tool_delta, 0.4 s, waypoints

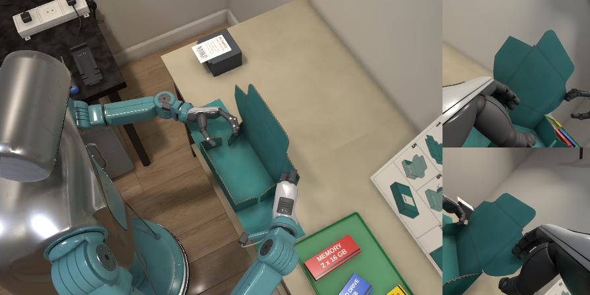R 105 1049 418, 15 83 54, 22 -56 80, 48, tips 15 15 124, 21 78 125, 4 78 125. L -57 1131 624, 47 9 -88, -88 11 -46, 57, tips 15 -11 124, 21 -82 125, 4 -83 125. Base. Camera 1209, -5 89 46, 100 6 0

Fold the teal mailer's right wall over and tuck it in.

R535427499503511482500t500500500i500500500m500500500 L494502500499500498501t494502500i500500500m498503500 B500500500
